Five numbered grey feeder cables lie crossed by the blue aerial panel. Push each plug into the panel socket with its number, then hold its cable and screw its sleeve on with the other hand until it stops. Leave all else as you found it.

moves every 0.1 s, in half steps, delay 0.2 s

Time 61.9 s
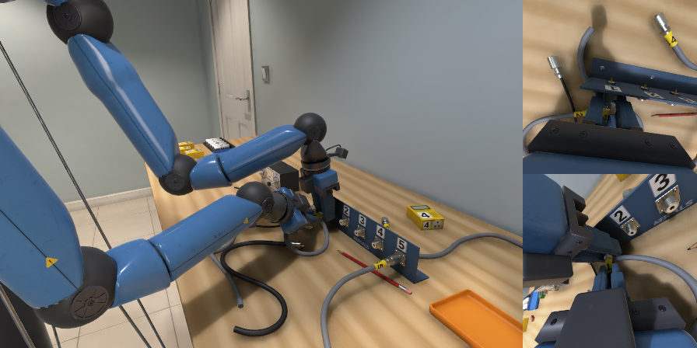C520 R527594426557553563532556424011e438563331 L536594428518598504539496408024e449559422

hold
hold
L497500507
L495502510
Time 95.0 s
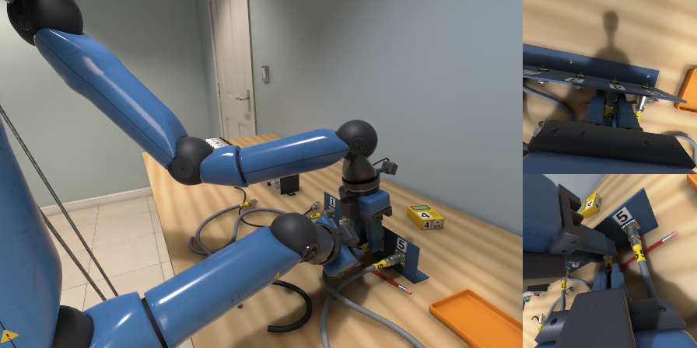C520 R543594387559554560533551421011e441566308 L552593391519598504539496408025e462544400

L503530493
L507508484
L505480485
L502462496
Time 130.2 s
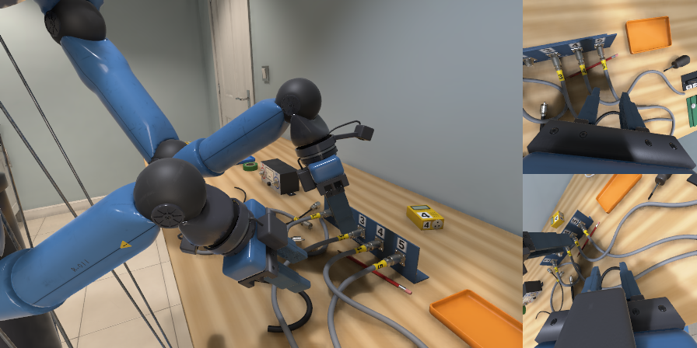C520 R510573345563571531497542410036e401565333 L534570372533593486497486401036e449548413

R508498521499496498488 L504508519501494502488
R519498542497492495500 L512518535501486506500
R530498566498488492500 L519530551503478510500
R539500584498484489500 L525536569504474511500
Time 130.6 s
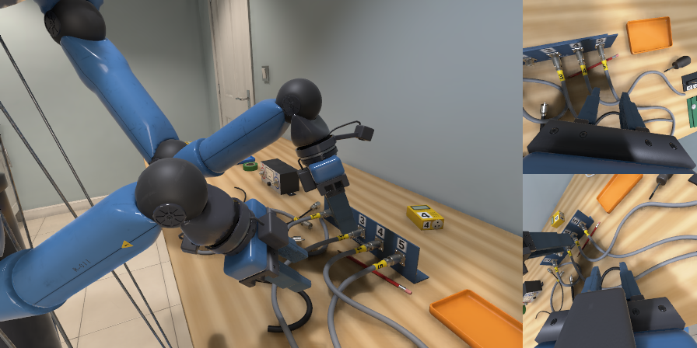C520 R511573347562571532498542409036e402565332 L534571374533593487498486401036e449548414

R541508595497482488500 L527542580506470513500
R540514597497482488500 L528542581506468513500
R542524596497482488500 L527540575506470513500
R540534593497480488500 L522538564504476511500
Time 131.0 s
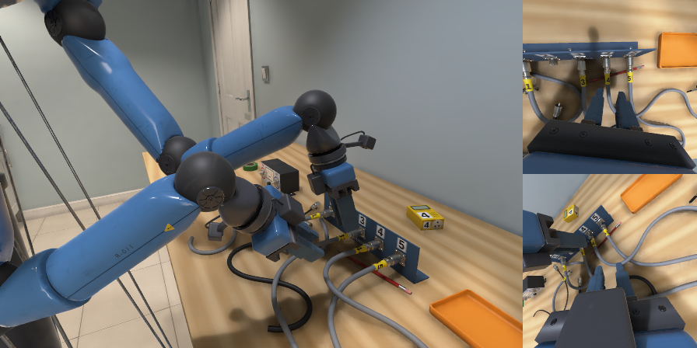C520 R519574364564568537511539409024e409566330 L539579388526596495519490402024e453547418

R538542589497480488500 L517534544503484505500
R535544582497482488500 L513532525504490502500
R530542566499486491500 L510528513
R526536547500492493500 L508524505500498500500
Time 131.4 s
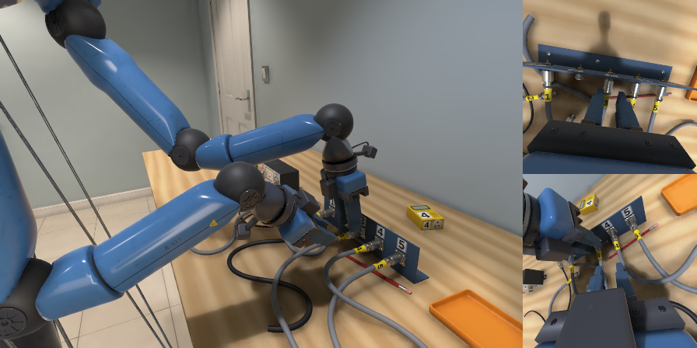C520 R528581385564563544527535411024e419566332 L544588401519598502537495407024e458544422

R521530532500494496500 L505514501
R515526521
R515522517
R514520512 L497500499
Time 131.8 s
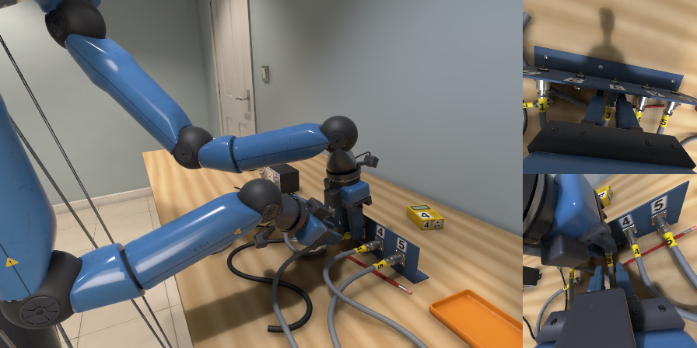C520 R534590397564560549536532413024e425566335 L546593403518598504539496408024e459543422

R509512507
hold
hold
R499500498500500500485
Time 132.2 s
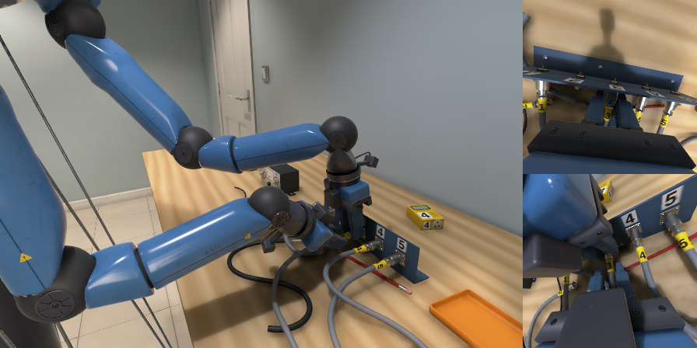C520 R537594400563560549537533413024e428565336 L546593403518598504539496408024e459543422

hold
hold
hold
R500498500
hold
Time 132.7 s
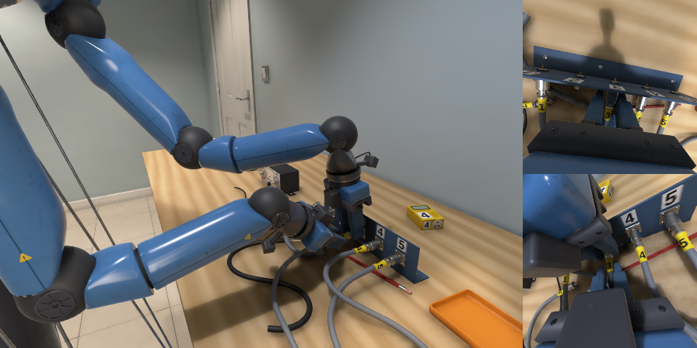C520 R537594400563560549537532413012e428565336 L546593403518598504539496408024e459543422

hold
hold
R501498502
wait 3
L499502505
L496504509
L498512508
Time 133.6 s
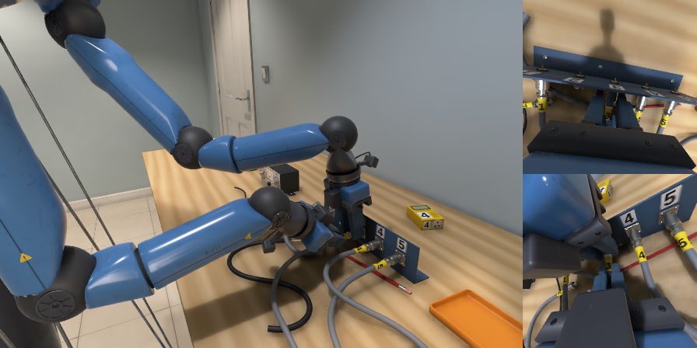C520 R537594399563560549536532413011e428565336 L546593403518598504539496408024e459543422

L497520507
L497524507
L498526504
L503516493
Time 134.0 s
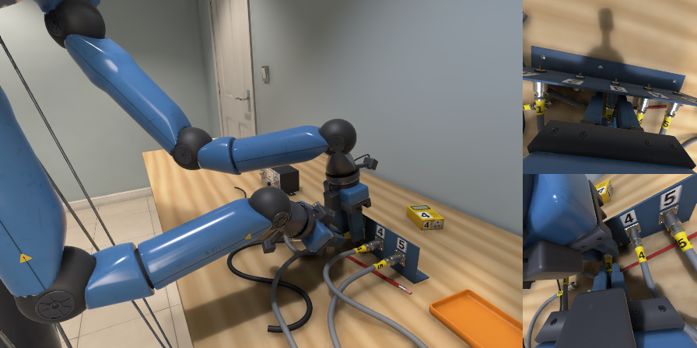C520 R537594399563560549536533413011e428565336 L546595403519598503539496408026e458544422

L507504484
L506490487
L501482495
L501476497
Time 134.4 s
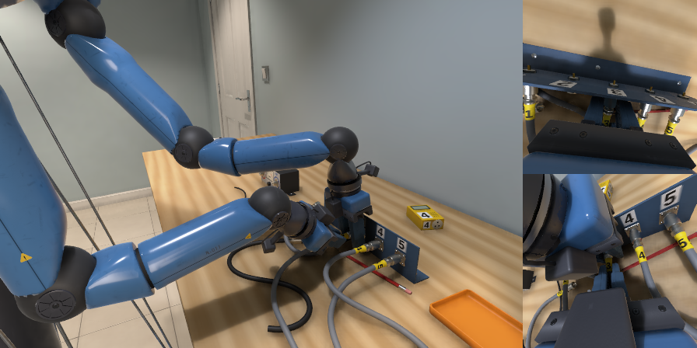C520 R537594399563560549536532413011e428565336 L547598402518598504539496408025e459543421

L500476500
L496482509
L491492520
L491510517
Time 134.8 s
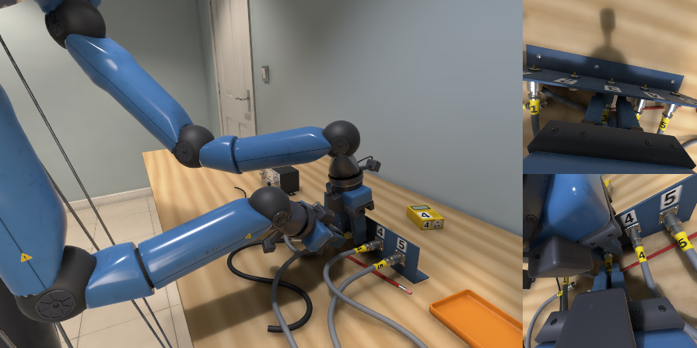C520 R537594399563560548536532413011e428565336 L547595402518598504539497408025e460542421

L497520507
L497528507
L498526504
L501516495
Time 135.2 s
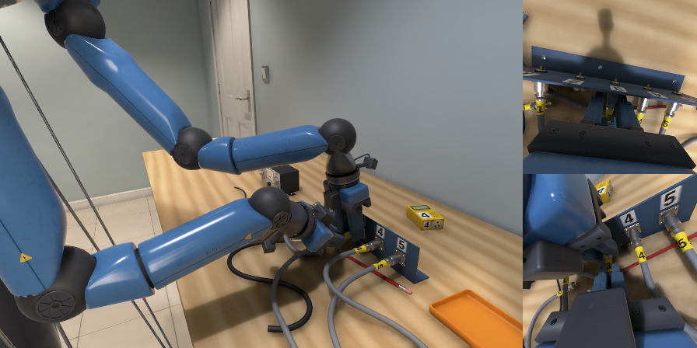C520 R537594399563560549536533413011e428565336 L546595403519598503539496408026e458544422

L507504484501500502500
L506490487
L501482495
L501476497
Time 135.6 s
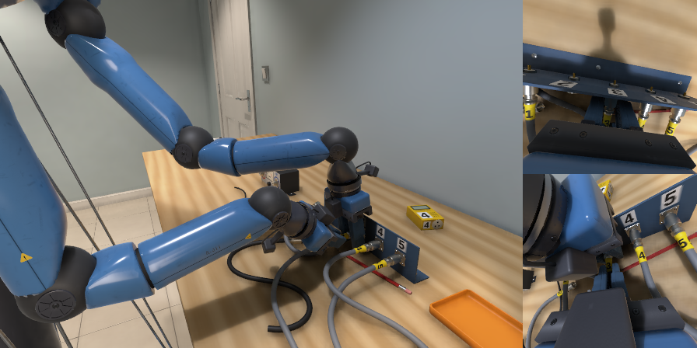C520 R537594399563560549536532413011e428565336 L547598402518598504539496408024e459543421

L500474500
L496484509
L491494520
L491510517
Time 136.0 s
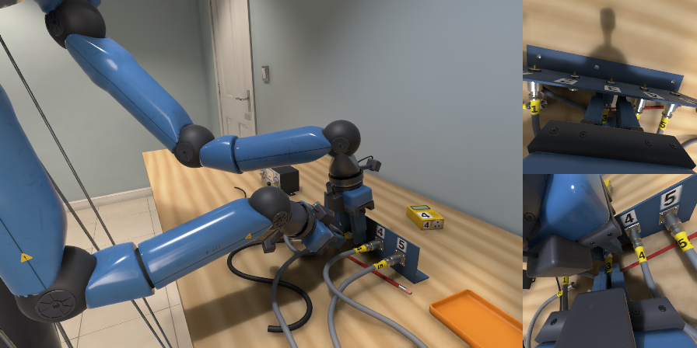C520 R537594399563560549536532413011e428565336 L547594402518598504539497408025e460542421

L497520507
L497528507
L498526504
L501516495
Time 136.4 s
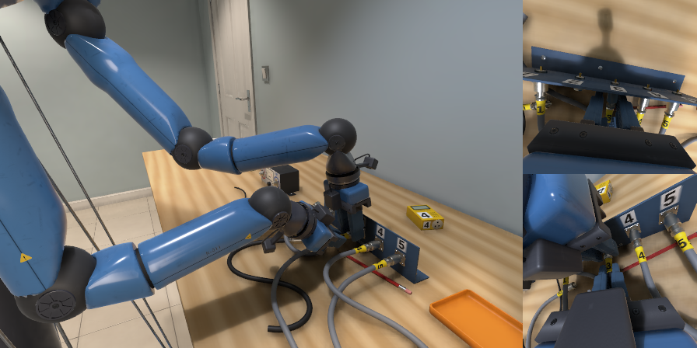C520 R537594399563560549536533413011e428565336 L546595403519598503539496408026e458544422

L507504484
L506490487
L501482495
L501476497
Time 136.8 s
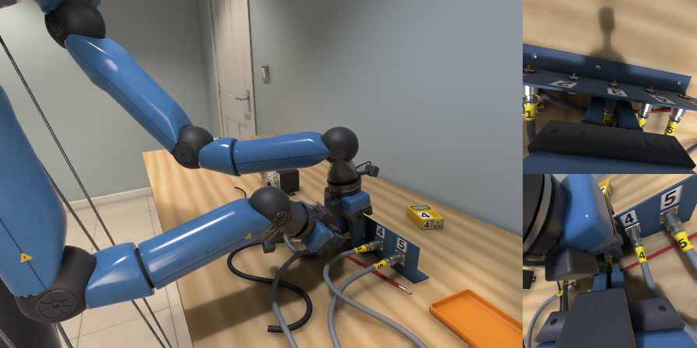C520 R537594399563560549536532413011e428565336 L547598402518598504539496408024e459543421

L499474498
L498482504
L495490508
L495498508
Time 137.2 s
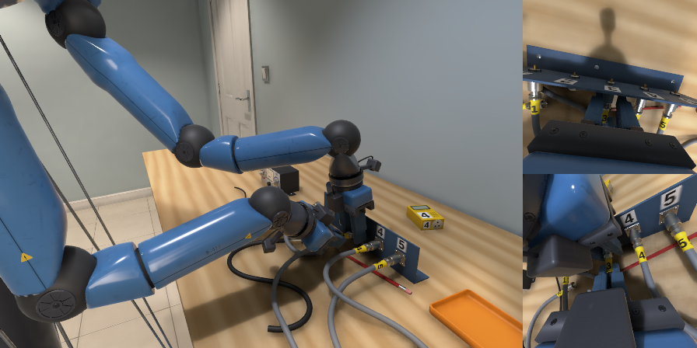C520 R537594399563560548536532413011e428565336 L547594402518598504539497408025e460542421

hold
hold
hold
L498500508
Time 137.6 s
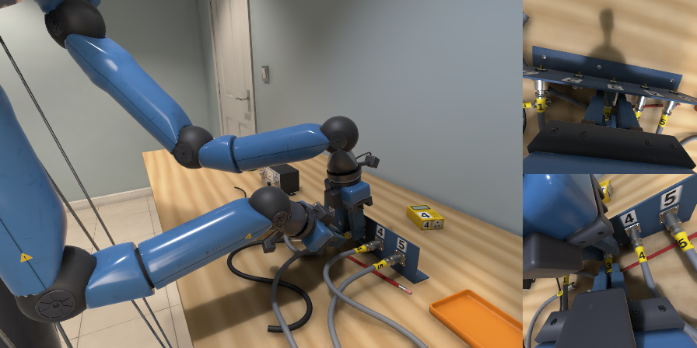C520 R537594400563560549536533413011e428565336 L546593403518598504539496408024e459543422

L496502512
L496510509
L497520507
L497526507
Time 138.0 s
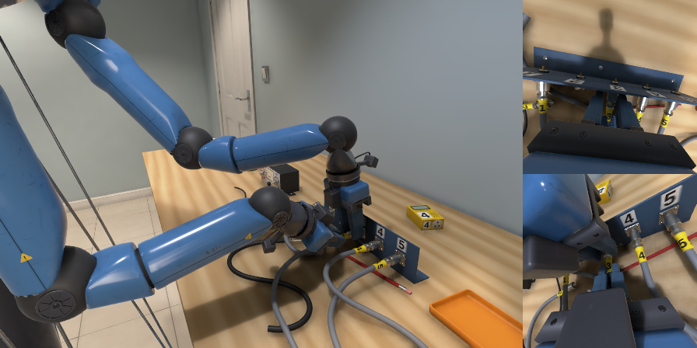C520 R537594399563560549536533413011e428565336 L546594404518598503539496408026e459544422

L498524504
L501516495
L507506484
L508490486
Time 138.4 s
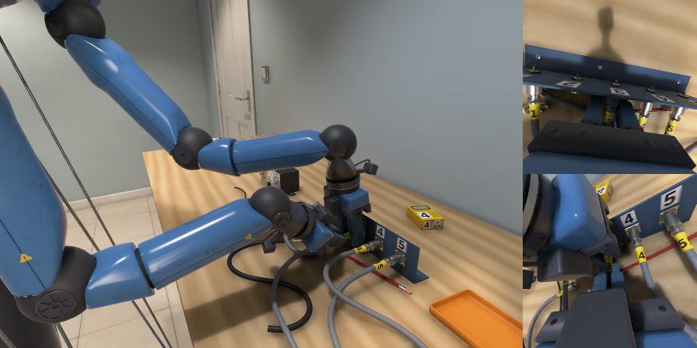C520 R537594399563560549536533413011e428565336 L546598403518598503539496408025e458544422

L501480495
L501474497
L500474500
L496482509
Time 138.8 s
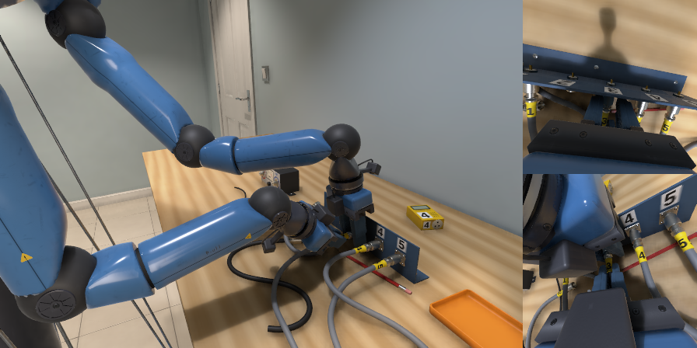C520 R537594399563560549536532413011e428565336 L547596402518598504539497408025e460542421

L491494520
L491510517
L495520508
L497528507
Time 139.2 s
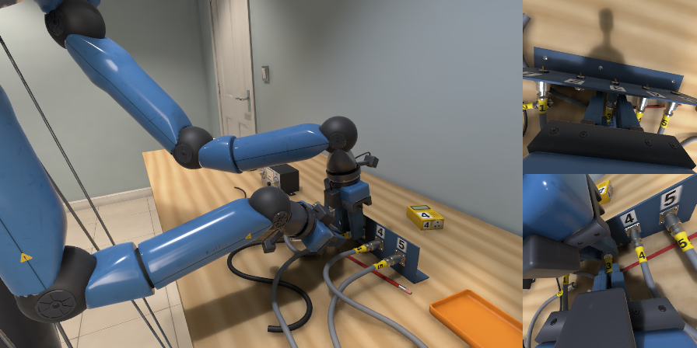C520 R537594399563560549536533413011e428565336 L546593404519598503539496408026e459543422

L498526504
L501514495
L505504485
L506490487
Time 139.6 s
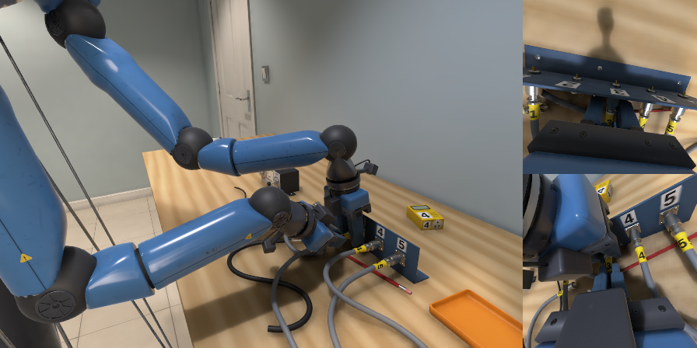C520 R537594399563560549536533413011e428565336 L546598403518598504539496408025e458544422

L501482495
L501476497
L500476500
L496484509
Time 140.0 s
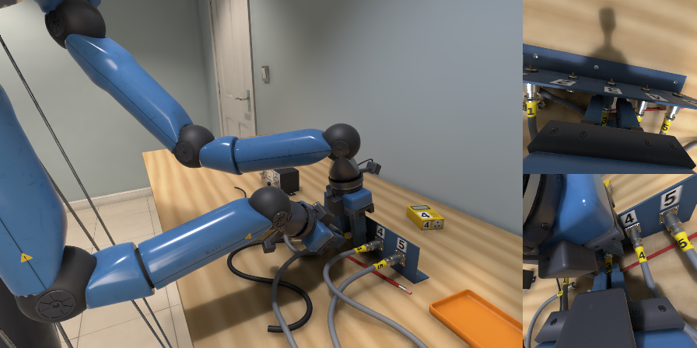C520 R537594399563560549536532413011e428565336 L547596402518598504539497408025e460542421

L491494520
L491510517
L495520508
L497526507
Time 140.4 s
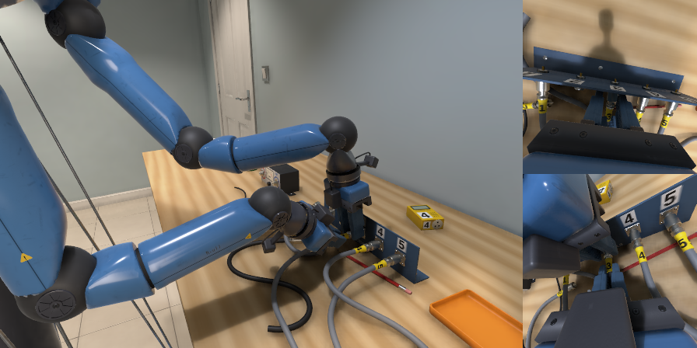C520 R537594399563560549536533413011e428565336 L546594404518598503539496408026e459543422

L498526504
L501516495
L505504485
L506490487
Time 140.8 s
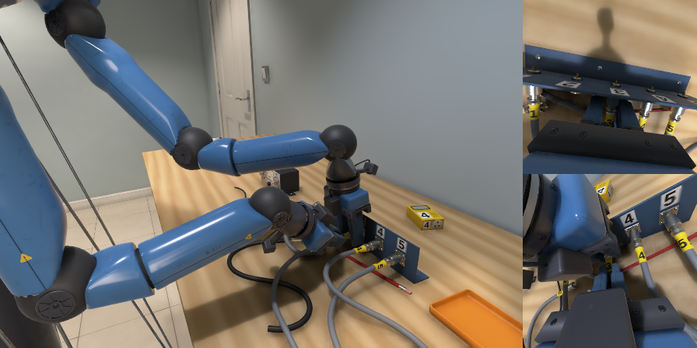C520 R537594399563560549536533413011e428565336 L546598403518598503539496408025e458544422

L501482495
L501476497
L500476500
L496484509
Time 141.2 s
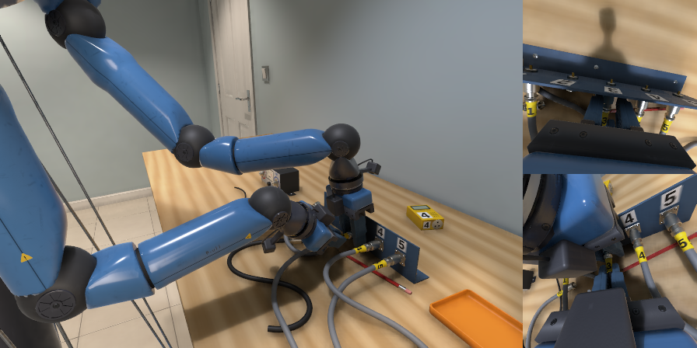C520 R537594399563560549536532413011e428565336 L547596402518598504539497408025e460542421

L491494520
L491510517
L495520508
L497526507
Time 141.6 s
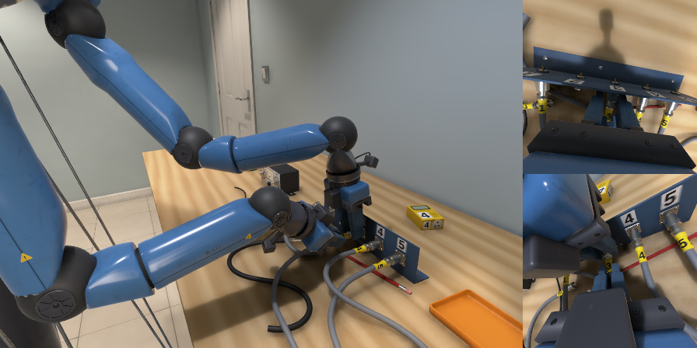C520 R537594399563560549536533413011e428565336 L546594404519598503539496408026e459543422

L498526504
L501516495
L507506484
L506490487
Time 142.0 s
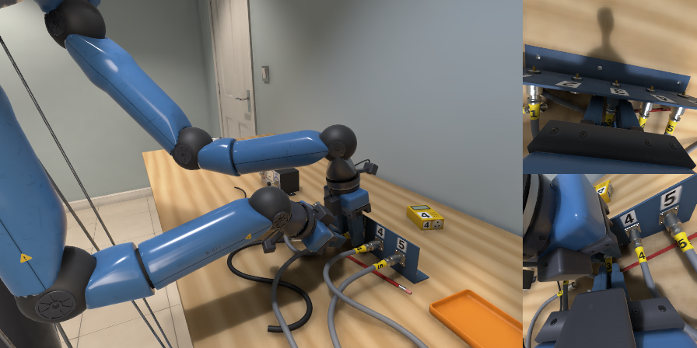C520 R537594399563560549536533413011e428565336 L546598403518598503539496408025e458544422

L501482495
L501476497
L500476500
L498482504
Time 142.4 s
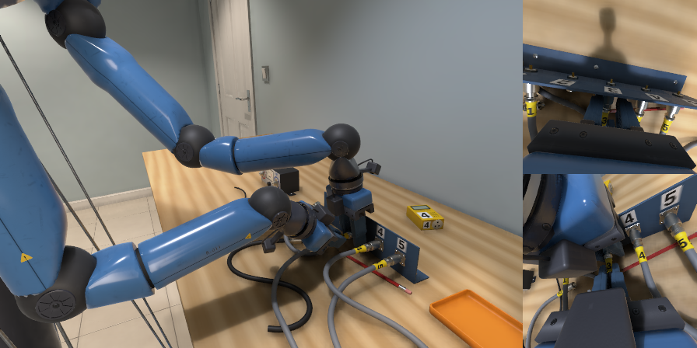C520 R537594400563560549536532413011e428565336 L547596402518598504539497408025e460542421

L495490508
L496498509
hold
hold
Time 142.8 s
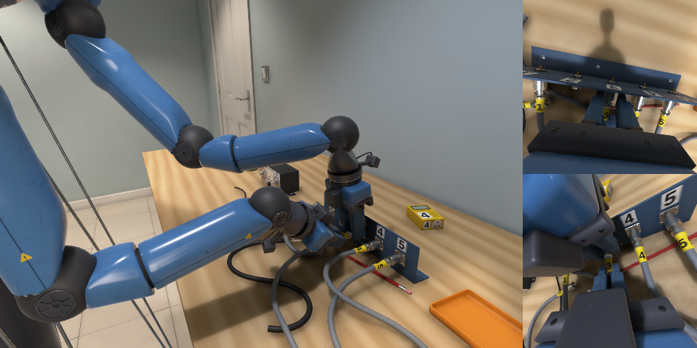C520 R537594400563560549536533413011e428565336 L547593403518598504539496408024e459543422

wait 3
L499500498
hold
hold
L498498501
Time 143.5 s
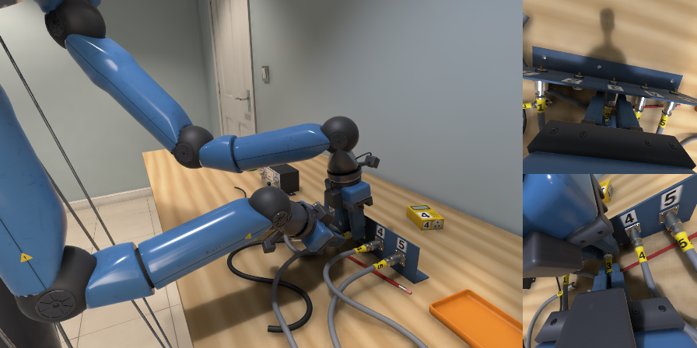C520 R537594400563560549536533413011e428565336 L547593403518598504539496408024e459543422

hold
hold
L497502507
L495504510
L495510508
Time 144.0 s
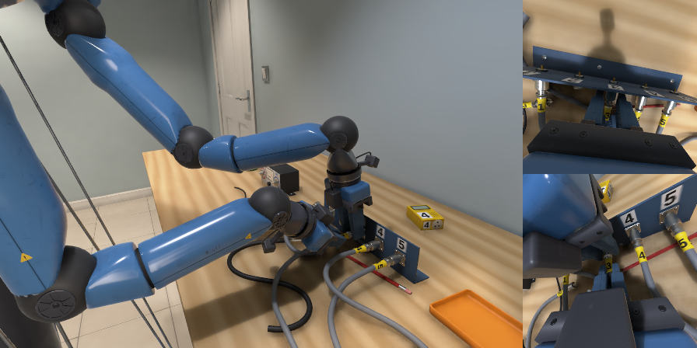C520 R537594400563560549536533413011e428565336 L546593403518598504539496408024e459543422

L497520507
L497526507
L499526505
L503520493
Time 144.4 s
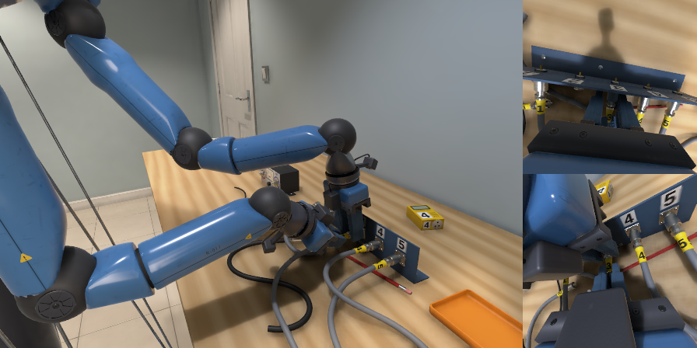C520 R537594399563560549536533413011e428565336 L546595403518598503539496408026e458544422

L507510484
L508490486502500499500
L503478493
L501474497
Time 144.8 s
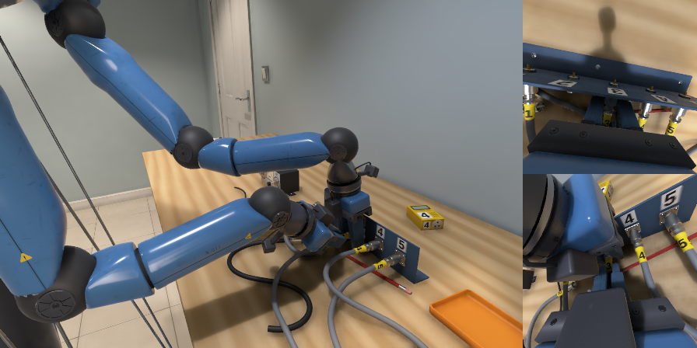C520 R537594400563560549536532413011e428565336 L547599402518598504539497408025e459543421

L499474498
L499480503
L498490508
L495496508
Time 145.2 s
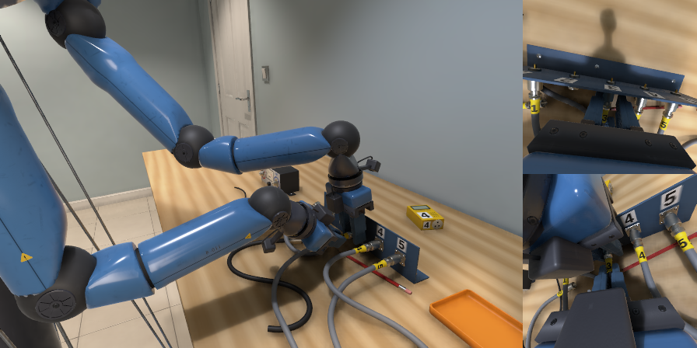C520 R537594400563560549536532413011e428565336 L547594402518598505539497408025e459543421

hold
hold
hold
L498502508
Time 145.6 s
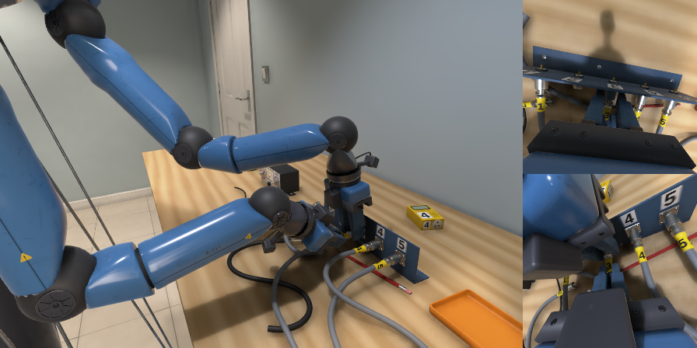C520 R537594400563560549536532413011e428565336 L546593403518598504539497408024e459543422

L497504514498500501500
L496512509
L497520507
L497526507
